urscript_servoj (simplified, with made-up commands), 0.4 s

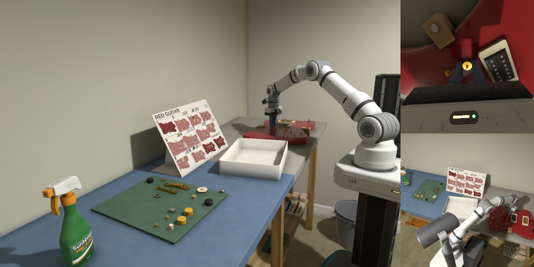R joints 113 52 64 0 64 168, -213 -630 61, 0 0 -100, -98 20 0, 20. Torso joints 513. Base. Camera 1305 257 501, -67 -69 -26, -71 71 -5
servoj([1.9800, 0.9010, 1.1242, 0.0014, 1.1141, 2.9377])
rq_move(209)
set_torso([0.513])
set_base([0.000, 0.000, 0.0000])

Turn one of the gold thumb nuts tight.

servoj([1.9817, 0.8999, 1.1270, 0.0019, 1.1118, 2.9399])
rq_move(175)
set_base([0.000, 0.000, 0.0001])
